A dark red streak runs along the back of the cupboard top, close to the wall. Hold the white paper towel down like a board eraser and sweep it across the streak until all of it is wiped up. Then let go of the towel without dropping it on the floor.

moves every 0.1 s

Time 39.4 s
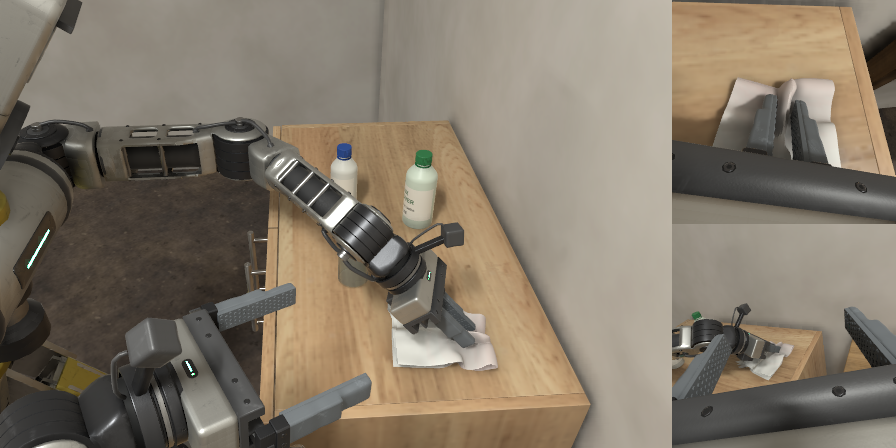C538 R494595332585507553553499415110e429656280 L543653385569571484477500403031e459615449

L500496499500500500540
L500495500499500500535
L496490501
L491484502
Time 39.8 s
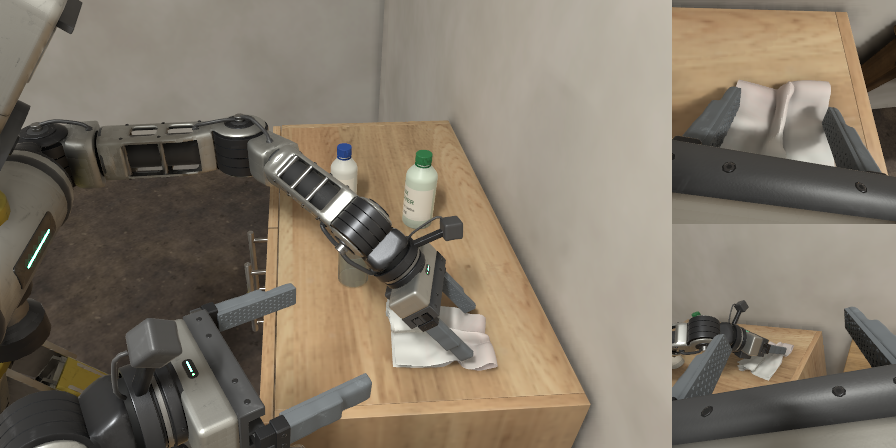C538 R494595332585507553553499415110e429656280 L542650385569570483477500403080e459614450

L484472504
L479462506
L475455506
L476458505
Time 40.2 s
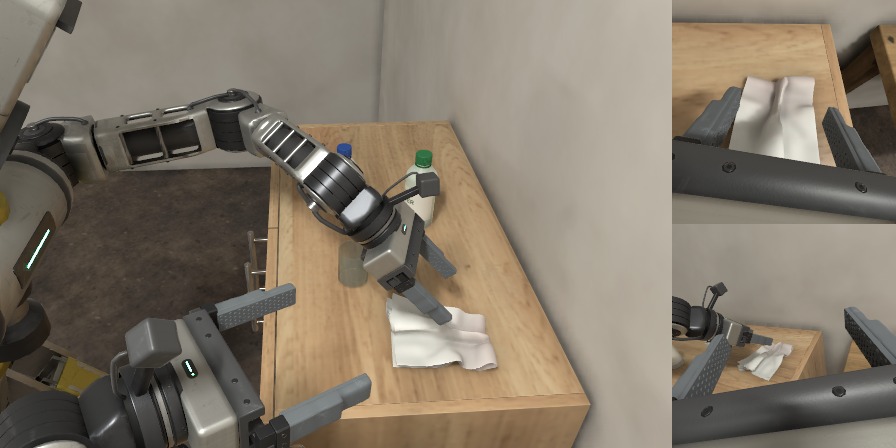C538 R494595332585507553553499415110e429656280 L533634387569570483477500403080e457607456

L482468504
L489481503
L495491501
hold
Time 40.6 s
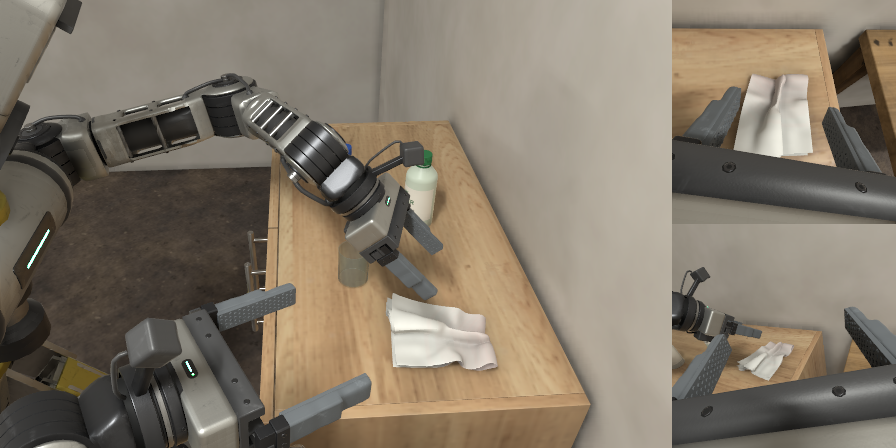C538 R494595332585507553553499415110e429656280 L528626388569570484477500403080e456602459

hold
hold
hold
hold
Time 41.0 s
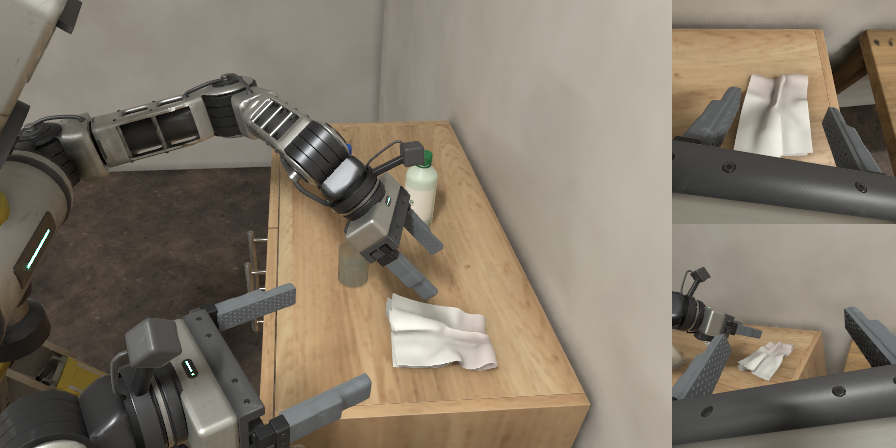C538 R494595332585507553553499415110e429656280 L528626388569570484477500403080e456602459

hold
hold
hold
hold
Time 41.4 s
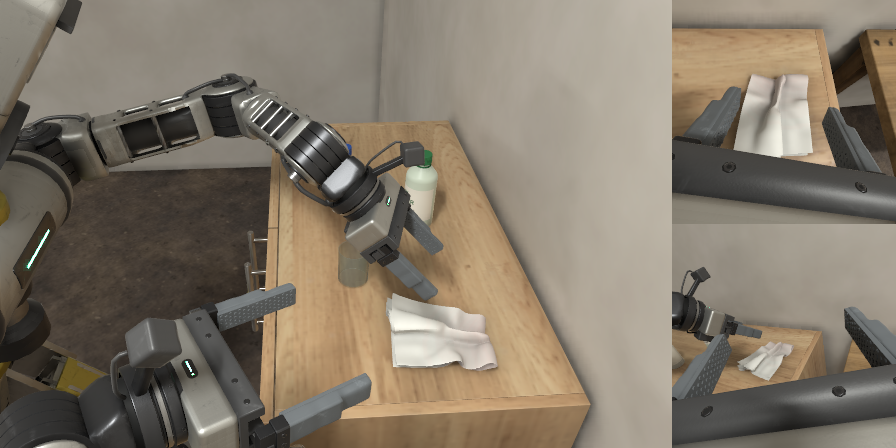C538 R494595332585507553553499415110e429656280 L528626388569570484477500403080e456602459

hold
hold
hold
hold
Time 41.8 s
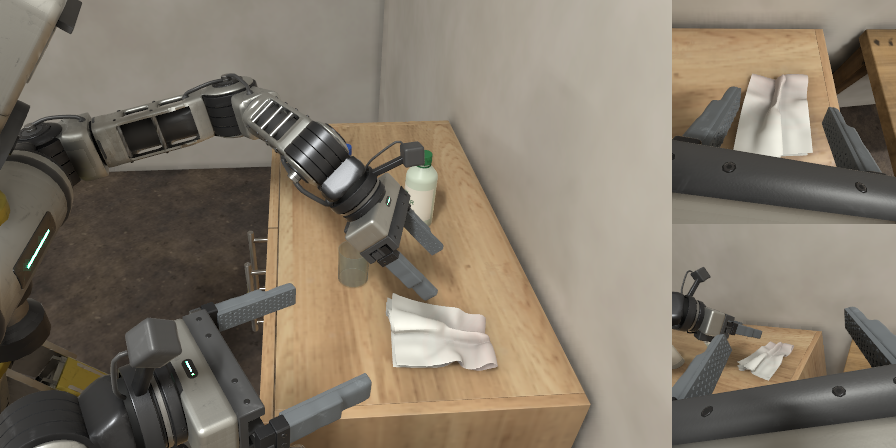C538 R494595332585507553553499415110e429656280 L528626388569570484477500403080e456602459

hold
hold
hold
hold
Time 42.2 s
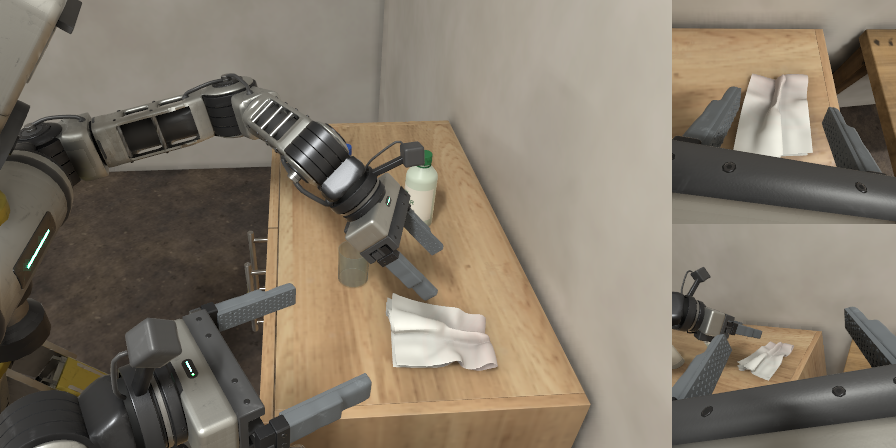C538 R494595332585507553553499415110e429656280 L528626388569570484477500403080e456602459

done
